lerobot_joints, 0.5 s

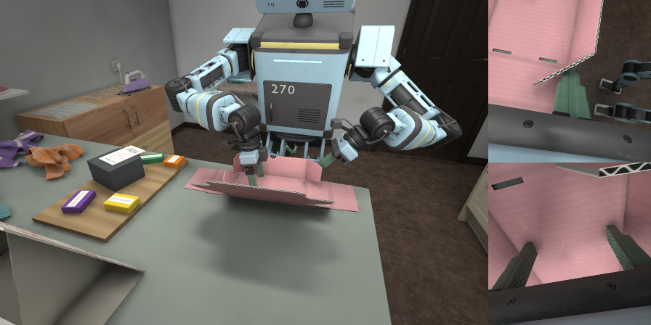R joints 94 26 -85 95 79 -78 154, 480 -49 866, -2 20 -98, -100 -9 0, 90. L joints 49 49 -39 126 76 -69 -33, 393 127 901, 10 -66 -75, -99 -8 -6, 0. Torso joints 444. Base. Camera 1114 113 1305, -83 -27 -49, -31 95 -1
{"right_j1.pos": 93.8, "right_j2.pos": 25.5, "right_j3.pos": -84.7, "right_j4.pos": 95.3, "right_j5.pos": 78.6, "right_j6.pos": -78.2, "right_j7.pos": 153.6, "right_grip.pos": 82, "left_j1.pos": 49.3, "left_j2.pos": 49.1, "left_j3.pos": -39.2, "left_j4.pos": 126.0, "left_j5.pos": 76.2, "left_j6.pos": -69.3, "left_j7.pos": -32.9, "left_grip.pos": 0, "t1.pos": 444.3, "forward.pos": 0.0, "left.pos": 0.0, "turn_left.pos": 0.0}

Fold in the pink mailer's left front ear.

{"right_j1.pos": 92.8, "right_j2.pos": 25.4, "right_j3.pos": -85.3, "right_j4.pos": 94.5, "right_j5.pos": 78.0, "right_j6.pos": -77.2, "right_j7.pos": 153.0, "right_grip.pos": 82, "left_j1.pos": 53.5, "left_j2.pos": 38.0, "left_j3.pos": -45.4, "left_j4.pos": 121.6, "left_j5.pos": 70.0, "left_j6.pos": -72.0, "left_j7.pos": -26.6, "left_grip.pos": 0, "t1.pos": 443.5, "forward.pos": 0.0, "left.pos": 0.0, "turn_left.pos": 0.0}
